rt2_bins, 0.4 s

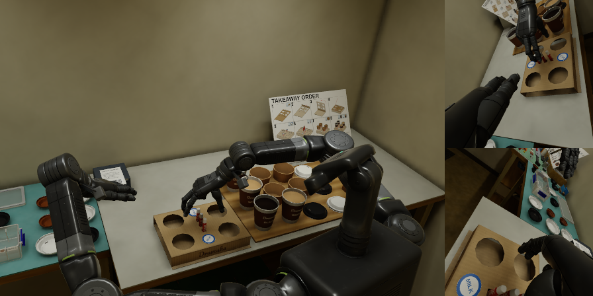R 493 97 125, 3 1 -100, 36 93 2, 96, tips 15 -12 123, 24 105 124, 6 104 126, -10 41 66, -22 39 60. L 501 399 220, 0 0 -100, -43 90 0, 30, tips 56 -104 75, 26 -143 96, 4 -153 102, -18 -145 97, -40 -123 85. Base. Camera -311 611 933, 70 -49 -51, -54 -84 7

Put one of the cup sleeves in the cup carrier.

0 129 121 136 128 128 125 0 128 129 128 128 128 129 128 128 127 128 128 128 128 128 128 128 128 128 128 128 128 177 128 128 128 128 128 128 128 128 128 128 128 128 128 128 128 128 128 128
